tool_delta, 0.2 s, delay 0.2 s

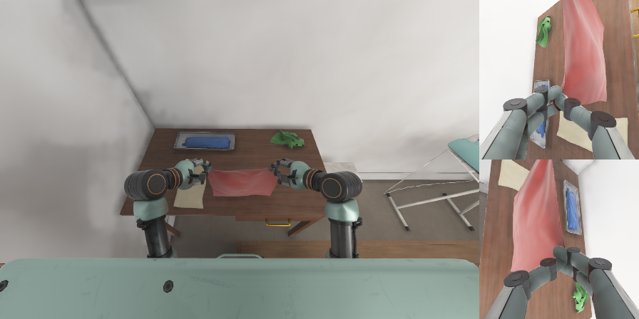R 138 506 308, -47 66 59, 0 -67 74, 0, tips 0 1 143, 12 0 145, -12 7 146. L -116 507 308, 43 68 60, -1 66 -75, 0, tips 0 3 145, 12 -5 147, -12 -5 147. Base. Head 0 55. Camera 1630, 1 82 57, 100 -1 0

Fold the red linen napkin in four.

R504501501500500500500t500510494i500492495m500489495 L497501499500500500501t500485492i500513493m500512494 B500500500 E500500
